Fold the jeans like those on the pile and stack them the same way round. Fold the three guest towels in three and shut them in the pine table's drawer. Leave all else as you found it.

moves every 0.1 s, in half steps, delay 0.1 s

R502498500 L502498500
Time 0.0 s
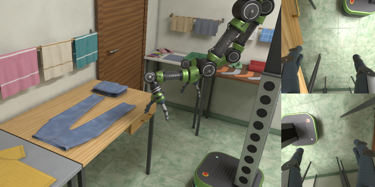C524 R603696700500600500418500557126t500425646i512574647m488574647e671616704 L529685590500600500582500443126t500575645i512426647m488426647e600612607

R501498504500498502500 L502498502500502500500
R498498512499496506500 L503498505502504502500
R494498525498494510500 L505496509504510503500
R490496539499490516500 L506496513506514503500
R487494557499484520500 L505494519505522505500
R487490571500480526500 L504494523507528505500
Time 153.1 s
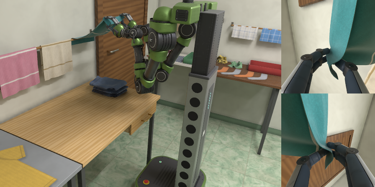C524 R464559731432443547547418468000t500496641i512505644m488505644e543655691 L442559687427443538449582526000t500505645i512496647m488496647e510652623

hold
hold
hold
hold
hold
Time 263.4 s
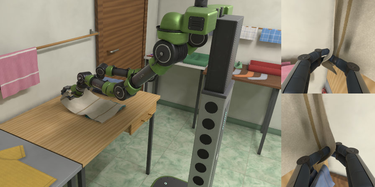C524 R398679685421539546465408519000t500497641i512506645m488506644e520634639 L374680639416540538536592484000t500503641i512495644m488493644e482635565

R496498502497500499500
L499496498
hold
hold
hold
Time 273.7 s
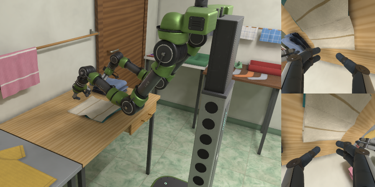C524 R431672666450580466507464407040t500471646i512528647m488528647e537648639 L410674622499579561420536452040t500529646i512472647m488473647e493649550

R496522497528462492500 L499518503476538519500
R497522499529462491500 L499518503476538519500
R497522499529462491500 L497518504476538519500
R496520500529462491500 L497518504476538519500
R493520499529462491500 L496518505476538519500
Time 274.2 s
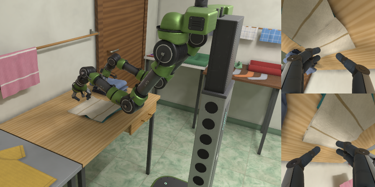C524 R430677665464588471531481407040t500471646i512528647m488528647e535647638 L409678622503588547406519471040t500529646i512472647m488473647e492648552

R491520500531462491500 L496518505473538518500
R492522502530464489500 L493518504473536518500
R492522502530464489500 L493516504474536520500
R490520503530466489500 L491514505474534520500
R490516503529466491500 L491512505474534520500
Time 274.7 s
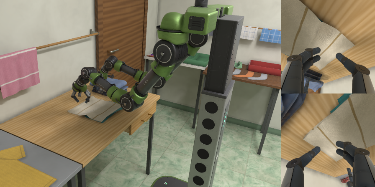C524 R429681666477596482553497415040t500471646i512528647m488528647e533645636 L408682623502596529400503495040t500529646i512472647m488473647e492646555

R490514503529470491500 L489510506475530517500
R491512505525472492500 L491510505479528516500
R490510503523476492500 L491508505481524515500
R491508505520480494500 L493506504484520513500
R495506503517482493500 L493504504485516510500
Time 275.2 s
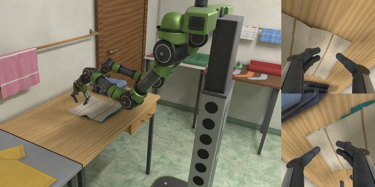C524 R427685667486599496570508429040t500471646i512528647m488528647e530644635 L405685623495599514402492516040t500529646i512472647m488473647e492645558

R495504503513486495500 L495502503489514508500
R496502502512490496500 L496500502490510507500
R496500502508492498500 L498500501494508505500
hold
hold
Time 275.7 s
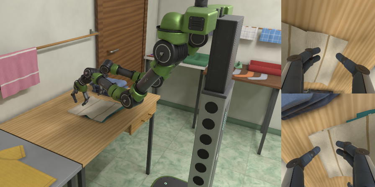C524 R425686668489599505577511437040t500471646i512528647m488528647e529643634 L404686624490599506404488526040t500529646i512472647m488473647e492644559

hold
hold
B503500500
B513500500
B523499500
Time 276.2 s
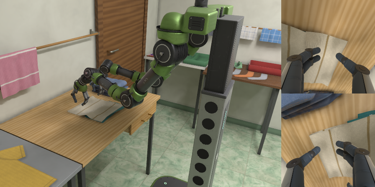C524 R425685668489599505577512438040t500471646i512528647m488528647e528643634 L403686624489599506405488527040t500529646i512472647m488473647e491644560

B526499500
B520500500
hold
hold
hold
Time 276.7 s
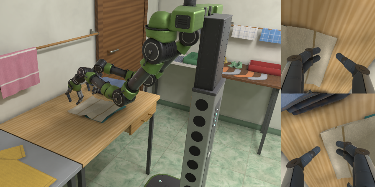C524 R415687674490599505577511438040t500471646i512528647m488528647e519643639 L393687630490599506404489527040t500529646i512472647m488473647e482644564

L507492496
hold
hold
R496504502
hold
